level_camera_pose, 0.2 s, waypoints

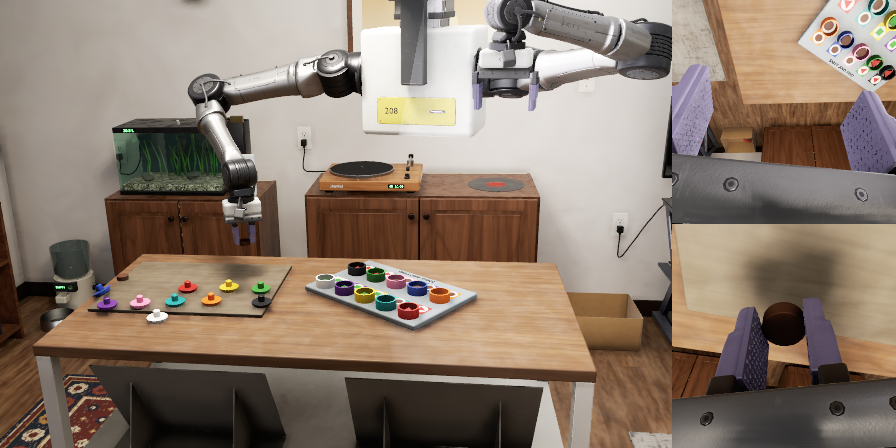R -263 589 1783, 0 100 0, -97 0 -25, 28. L 325 203 1406, 0 100 0, -93 0 37, 94. Base. Camera 705, -1 30 95, 100 3 0
R434647696500600500403500475028 L581551602500600500407500537094 B500500500

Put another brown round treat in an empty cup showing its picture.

R447647690500600500403500475025
